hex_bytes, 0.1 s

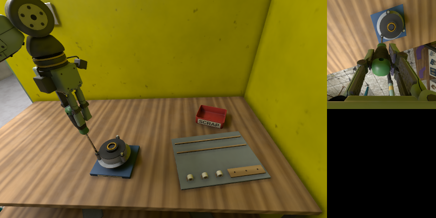R -263 263 353, 0 100 0, 92 1 -39, 31. Base. Camera 511, -3 58 81, 100 6 0

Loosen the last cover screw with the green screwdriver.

7F98088008007FC545D1D800800800
